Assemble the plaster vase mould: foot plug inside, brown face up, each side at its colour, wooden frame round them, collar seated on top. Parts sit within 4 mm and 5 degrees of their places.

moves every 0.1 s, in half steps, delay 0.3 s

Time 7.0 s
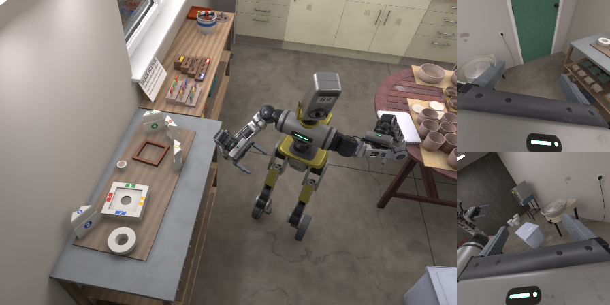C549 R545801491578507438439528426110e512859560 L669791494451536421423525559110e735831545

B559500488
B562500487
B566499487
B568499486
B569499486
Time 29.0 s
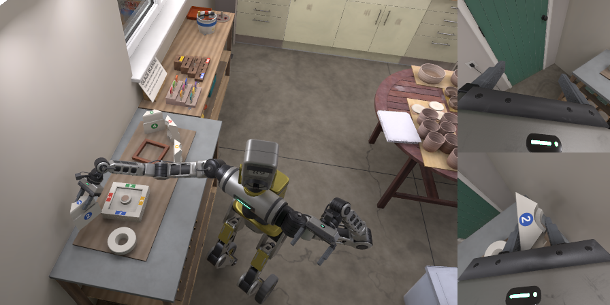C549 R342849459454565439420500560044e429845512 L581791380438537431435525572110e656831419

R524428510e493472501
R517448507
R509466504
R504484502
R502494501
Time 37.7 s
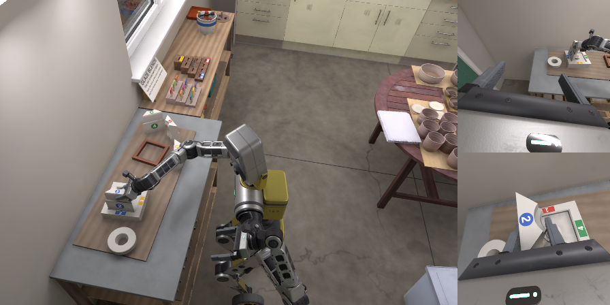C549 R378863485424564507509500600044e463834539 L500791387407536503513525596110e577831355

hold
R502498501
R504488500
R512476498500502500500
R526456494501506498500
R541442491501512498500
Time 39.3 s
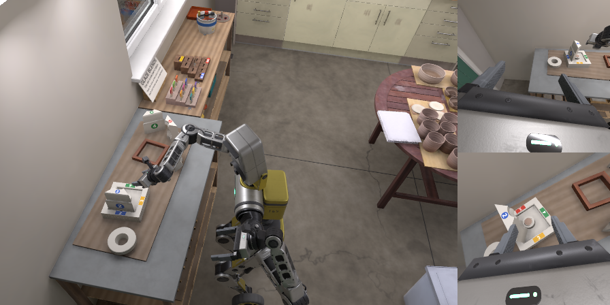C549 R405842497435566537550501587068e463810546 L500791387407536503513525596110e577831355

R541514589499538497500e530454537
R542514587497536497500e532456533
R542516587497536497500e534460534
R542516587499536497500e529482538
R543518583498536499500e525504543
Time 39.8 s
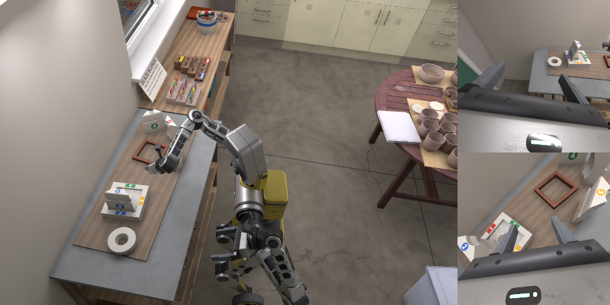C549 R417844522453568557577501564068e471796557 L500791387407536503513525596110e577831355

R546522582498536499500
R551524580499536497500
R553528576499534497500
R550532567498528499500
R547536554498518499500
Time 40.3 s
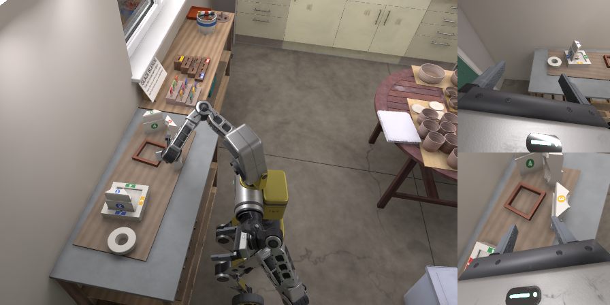C549 R429849546475570567594501534068e479793569 L500791387407537503513525596110e577831355

R531534535500508500500
R513526516500504500500
R502514505
hold
hold
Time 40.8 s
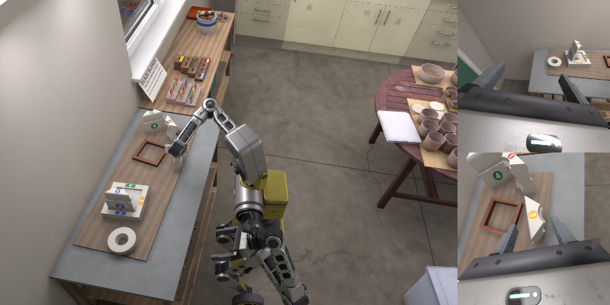C549 R442858562491571570599500513068e487799580 L500791387407536503513525596110e577831355

hold
R500508504
R501518509
R499534517501498498500
R497544523e500514504
R496546524e502510505
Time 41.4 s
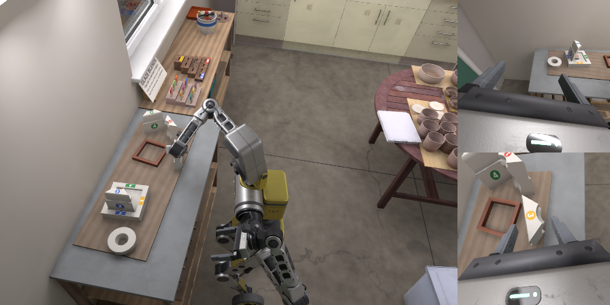C549 R443861563491571570599500512068e487800581 L500791387407537503513525596110e577831355

R498540521e499514502
R498530514e500518504
R498520510e499512502
R498510506
hold
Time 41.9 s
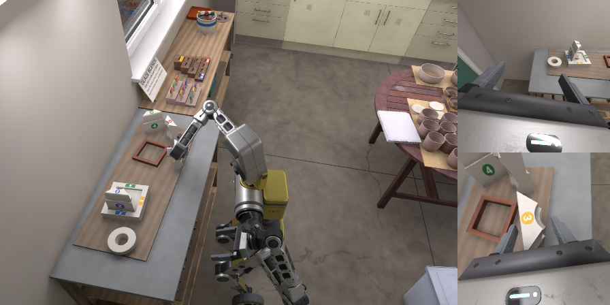C549 R442871569491571570599499513068e488804582 L500791387407537503513525596110e577831355

R502500501
R502500501500500500460
R500500500502500501460
R500500500500500500460
R500500500500500500490
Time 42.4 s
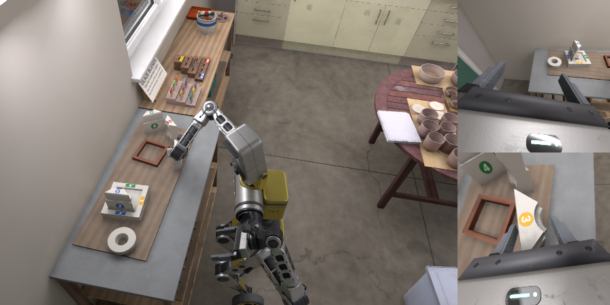C549 R442874570491571570599499513068e488805583 L500791387407537503513525596110e577831355

R500498500500500500490
R497488497500500500490
R495474491500498500500
R485462479500490500500
R477458467502478501500
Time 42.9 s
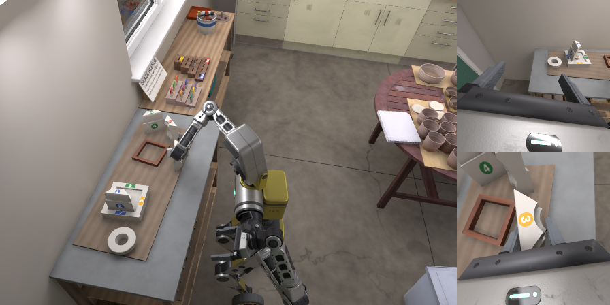C549 R442874570491570570599500513044e488805583 L500791387407537503513525596110e577831355

R474464463501470503500
R476476468500464500500
R477482471500464500500
R479484472500464500500e508486501
R478484469499464502500
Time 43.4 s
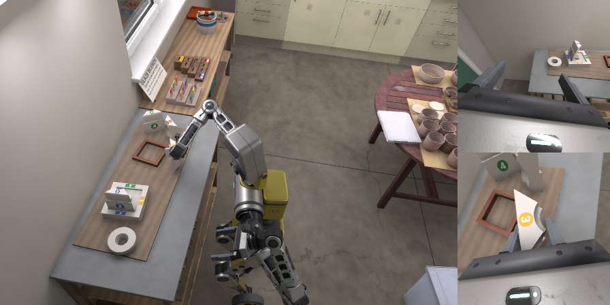C549 R437866564481570568596500528044e487801582 L500791387407537503513525596110e577831355

R478484469499464502500
R478484469500464500500
R479486467500462500500
R481486468500462500500e512510512
R481486468502464501500e512514514
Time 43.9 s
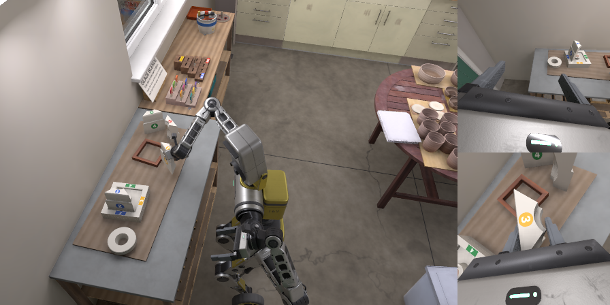C549 R431862556458571557581500559044e490799583 L500791387407537503513525596110e577831355

R481488468501464503500e512508512
R480488465499464502500
R482488466500464500500
R481488468500464500500
R482488466500464500500
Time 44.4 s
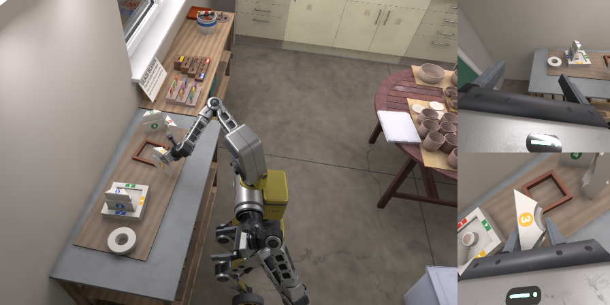C549 R425858547441571539555499584044e493801586 L500791387407537503513525596110e577831355

R482488466500464500500
R482488466499464502500
R483488467499462502500e511496505
R484488465500462500500
R484488465500464500500
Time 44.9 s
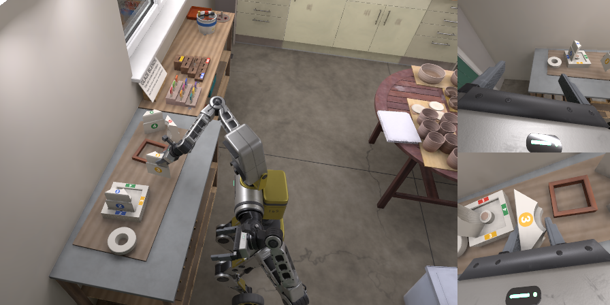C549 R420856538432571517523499597044e496801588 L500791387407537503513525596110e577831355

R484490465499464502500
R483490467499464502500
R485490468500464500500
R486490466500464500500
R486492466500464500500
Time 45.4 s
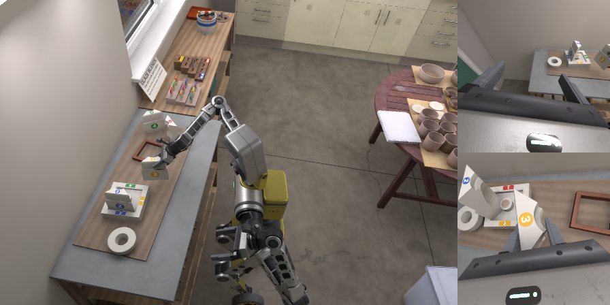C549 R415853528430571491487499599044e498801589 L500791387407537503513525596110e577831355

R486492466499464502500e488490488
R486492466499462502500e484494487
R485492468500462500500
R485494468500464500500
R486494466499464502500
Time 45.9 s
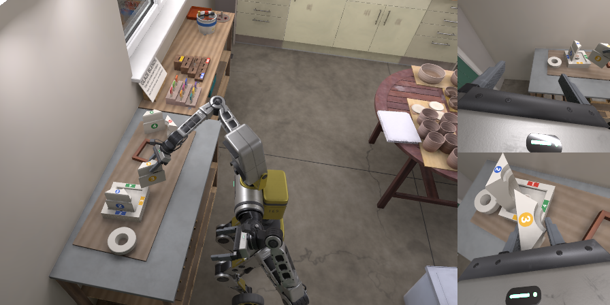C549 R411851519438571467454500589044e495800587 L500791387407537503513525596110e577831355

R488496467499462502500
R487498469499462502500
R487498469502462501500
R486500470502464501500
R486500470499464502500
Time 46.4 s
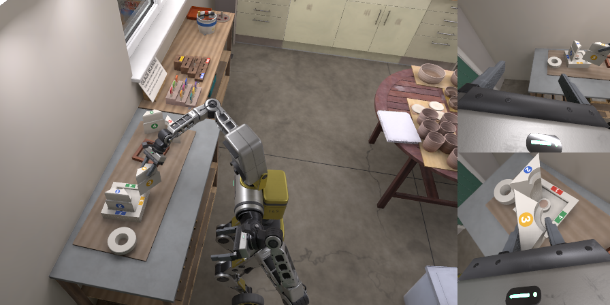C549 R407850510453571447426500567044e489803583 L500791387407537503513525596110e577831355

R486502472497464501500
R486504472499464502500
R484506471499464502500
R475510472500466500500
R470516474500472500500
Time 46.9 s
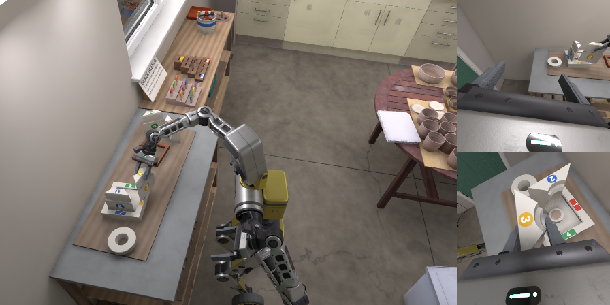C549 R403851501474571434407500537044e479810575 L500791387407537503513525596110e577831355

R472518479499484502500
R476514490499494502500
R486506498
hold
hold
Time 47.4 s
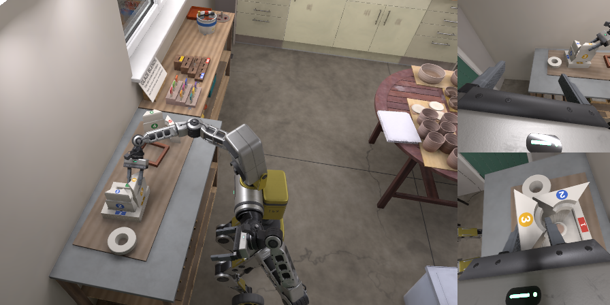C549 R396854494493571429400500510044e467815558 L500791387407537503513525596110e577831355

hold
R492506503
R484512502
R480514500500498500500
R482512501
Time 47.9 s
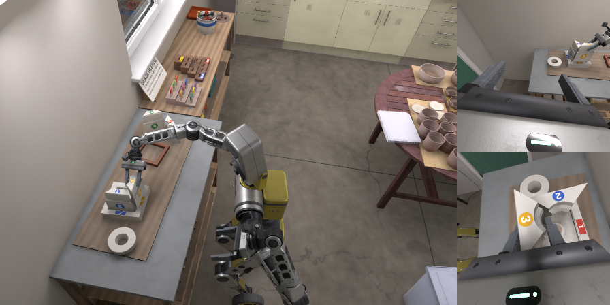C549 R394856494493571430400500509044e466816556 L500791387407537503513525596110e577831355

R488512502
R496514500
R500516500
R500516500
R499514502
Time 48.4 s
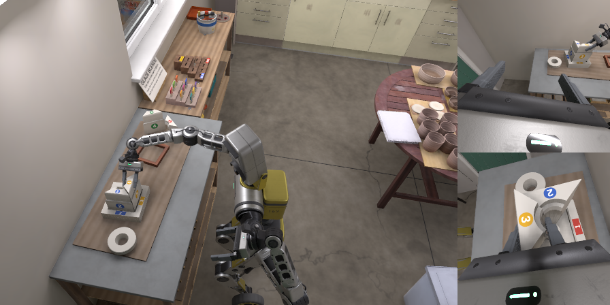C549 R389860494494571430400500508044e464819549 L500791387407537503513525596110e577831355

R500512500
R500508500
hold
hold
hold
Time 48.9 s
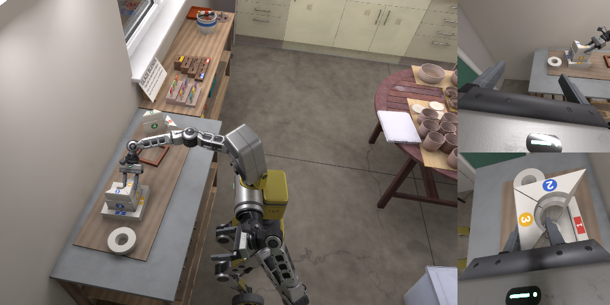C549 R389864494494571430400500509044e463821548 L500791387407537503513525596110e577831355

R502504501500500500515
hold
R500502500
hold
R499492502
R501480507
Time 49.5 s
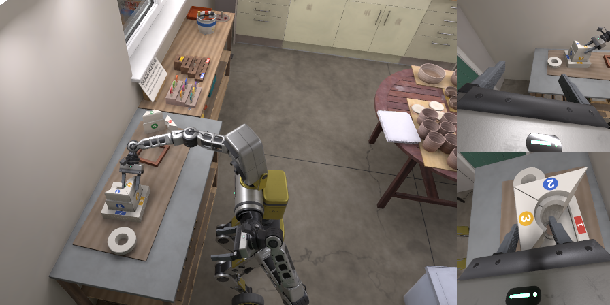C549 R390865494494571430400500509059e463821548 L500791387407537503513525596110e577831355

R505464519500506500500
R509448534500512500500
R511442546500520500500
R513450551501530498500e541462578
R514460549501536498509e548464577
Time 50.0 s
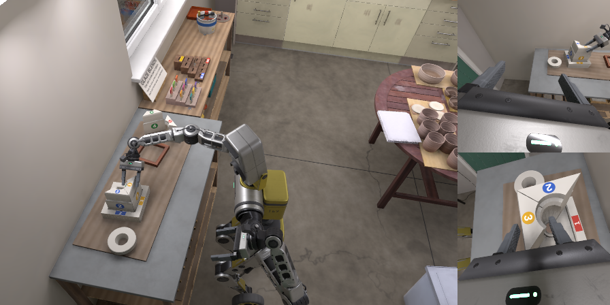C549 R390859497491571430401499512059e464819551 L500791387407537503513525596110e577831355

R514466549500536500500e549470568
R514472549500536500500e551476560
R513476551500536500500e550474551
R514480554500536500500
R516482555500536500500
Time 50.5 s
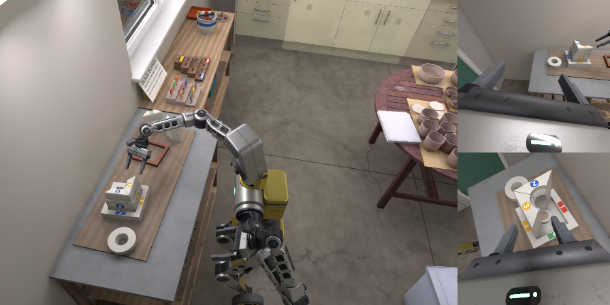C549 R394847511471571436409499541068e476810571 L500791387407537503513525596110e577831355

R518486555500536500500
R517488557500536500500
R516492559498536499500
R516496559499536497500
R516498559501536498500
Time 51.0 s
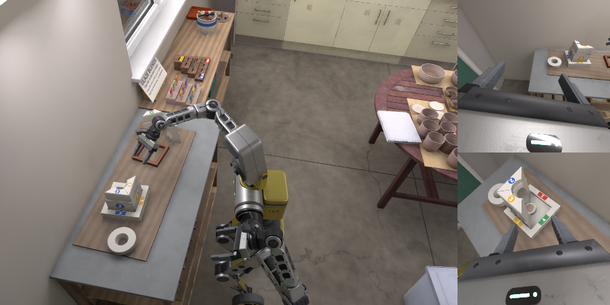C549 R399842526450571450428499570068e490804584 L500791387407537503513525596110e577830354

R518502560500538500500
R518504560500538500500
R518506560500536500500
R518508560500536500500
R518510560501538498500e531506515
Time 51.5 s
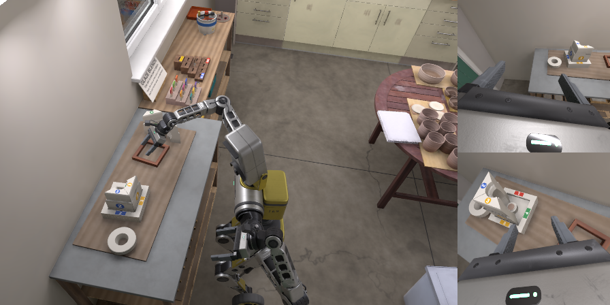C549 R404841543436571470457500590068e502803592 L500791387407537503513525596110e577830354

R518510560501538498500e526502511
R518512560500536500500
R517514562500536500500
R519514562500538500500
R520514561498538499500
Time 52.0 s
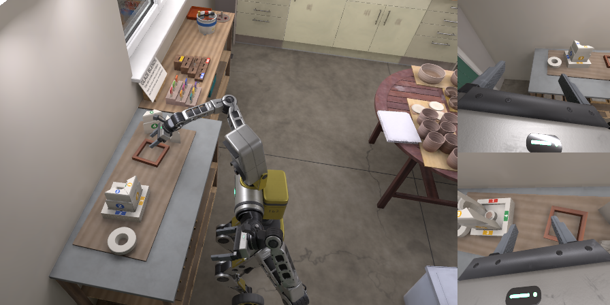C549 R409843559429571494491499600068e511805596 L500791387407536503513525596110e577830355

R519514558498536499500
R518516560501536498500
R520514561503536499500
R520514561500536500500
R521514559500536500500
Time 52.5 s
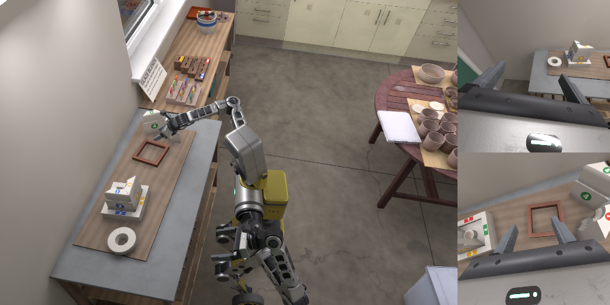C549 R414847576432571518526500596068e516809598 L500791387407536503513525596110e577831355

R521514559500538500500
R522512561500538500500
R522512561500536500500
R522514561500536500500
R522520566501534498500
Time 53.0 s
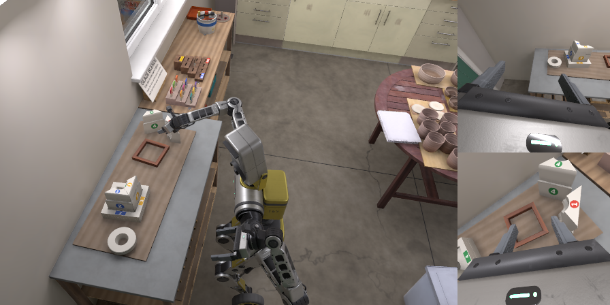C549 R420851593442571541558500581068e518811599 L500791387407537503513525596110e577831355

R523526568501528498500
R519528558500518500500
R509526534
R504520517502502501500
hold
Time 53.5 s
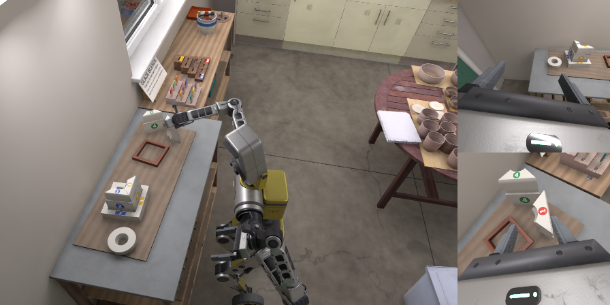C549 R427856611458571556580500560068e519813599 L500791387407537503513525596110e577831355

R500502500
hold
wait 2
R497508503
R495518507
R492534514
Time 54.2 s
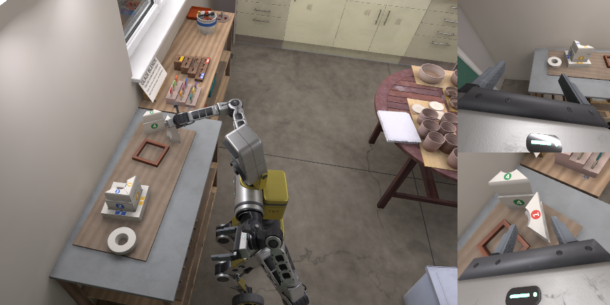C549 R427860614458570558581500559068e520814599 L500791387407537503513525596110e577831355

R488544519498500499500
R485548520
R487542516
R493530512
R494520508
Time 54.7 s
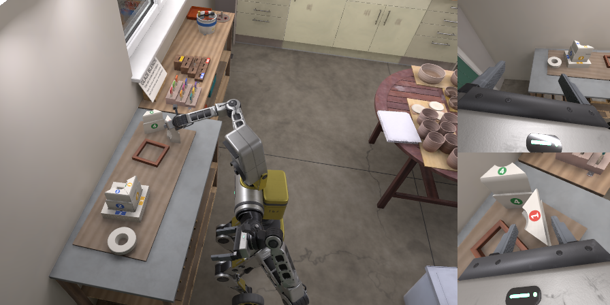C549 R425868617459571557581500559068e518815599 L500791387407537503513525596110e577831355

hold
hold
R500500500500500500460
R500500500500500500460
R500500500500500500460
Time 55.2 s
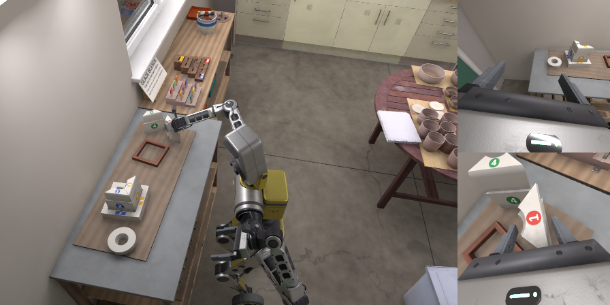C549 R423874620459571557581500559068e515815598 L500791387407537503513525596110e577831355

R500500500500500500490
R500498500500500500490
R500490500500500500490
R503474499
R503450497
R505430493
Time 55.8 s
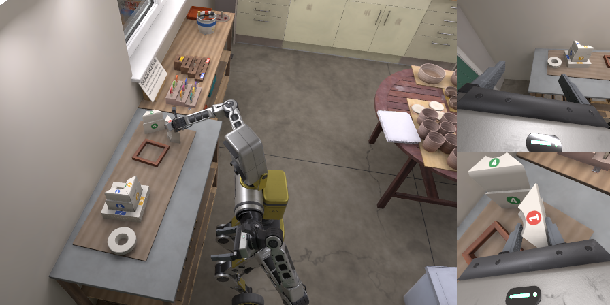C549 R423874620459571557581500559044e515815598 L500791387407537503513525596110e577831355

R506414492
R508404492
R510400491
R510400491
R510402491
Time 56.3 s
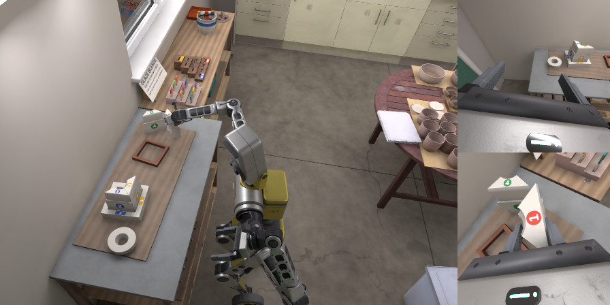C549 R425857619459571557581500559044e518814599 L500791387407537503513525596110e577830355

R508402490
R508402490e492472494
R508402492
R509410493
R507426494
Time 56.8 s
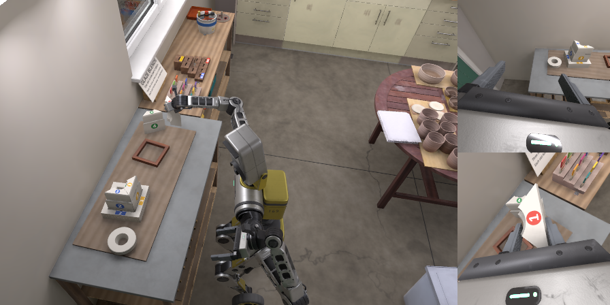C549 R427830616459571557581500559044e519811599 L500791387407537503513525596110e577830355

R504448495
R503468497
R501482498
hold
hold
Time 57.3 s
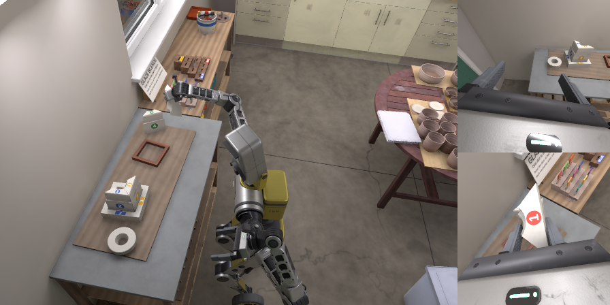C549 R429810615459571557581500559044e516804597 L500791387407537503513525596110e577830354

hold
B500500502
B500500507
B500500514
B500500522
B500500529
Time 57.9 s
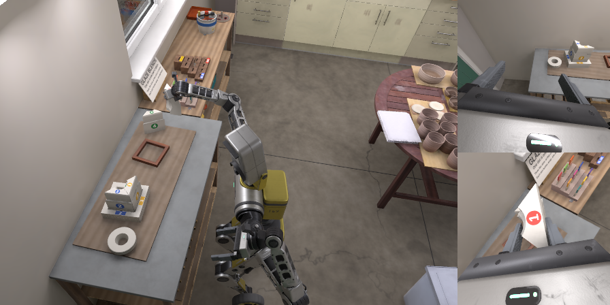C549 R429809614459571557581500559044e515803596 L500791387407537503513525596110e577831355

R499498497 B500500536
L503500499 B500500542
B500500548
R501498498 B500500554
B500500560
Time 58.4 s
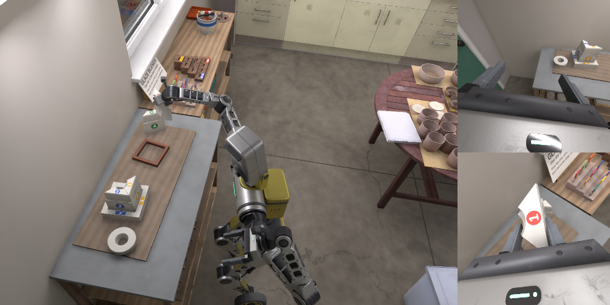C549 R414809600453571552574500567044e503803593 L509791382407537493502525597110e588831358

B500500565
R501496498 L501500498 B500500569
B500500573
R501498498 B500500576
R501498498 B500500578
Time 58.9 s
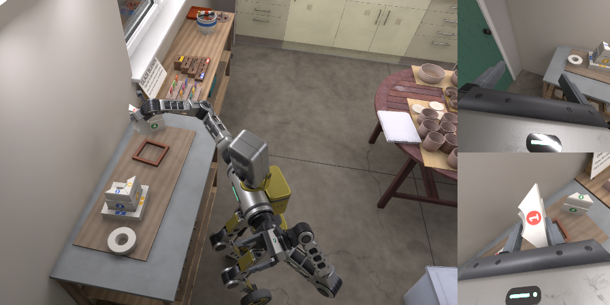C549 R388809567442571540557500582044e478803580 L531791376411537472480525595110e612831369

B500500580
B500500581
B500500582
B500500582
B500500580
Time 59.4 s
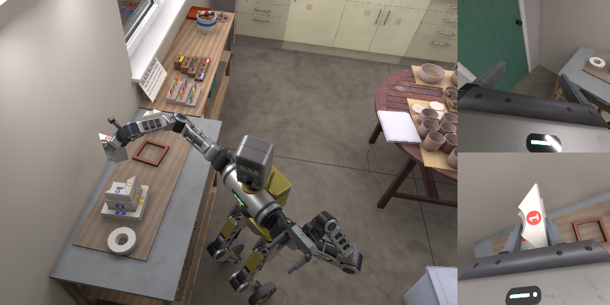C549 R367809514433571521530500595044e449803555 L560791375424536447453525585110e639831393

B500500578
B500500577
B500500574
B500500570
B500500566
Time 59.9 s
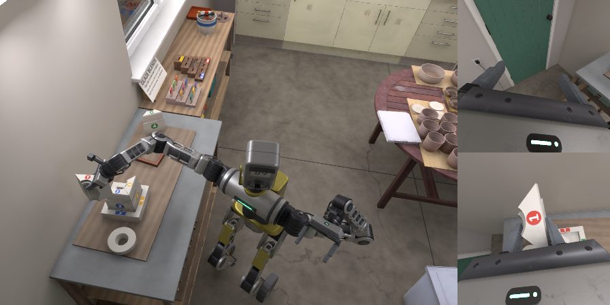C549 R362809457430571500499500600044e428803520 L589791383444536426429525566110e658831424

B500500562
B500500556
B500500550
R499498502 B500500545
B500500538
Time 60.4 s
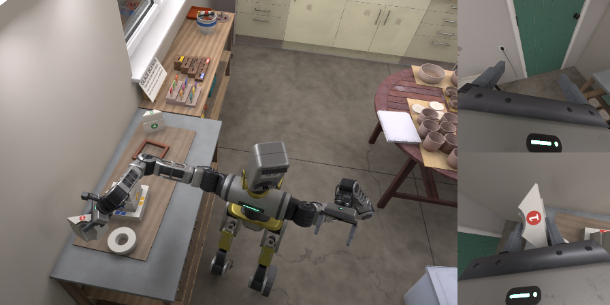C549 R372809409432571482473500596044e419803487 L610791397465536414415525546110e667831456

B500500531
R501498503 B500500524
L498500499 B500500517
R498496504 B500500510
B498500503
